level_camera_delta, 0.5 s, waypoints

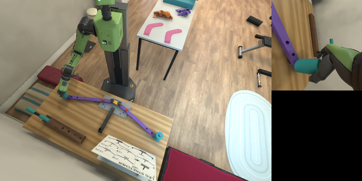R -590 1011 524, -61 79 -6, 10 0 -99, 48, tips 15 4 124, 15 89 126, 6 44 73, -10 40 65. Base. Camera 1139, 5 88 48, 100 -5 0

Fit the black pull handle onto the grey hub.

R516448502500504500499t499500500i500500500m500500500r500500500
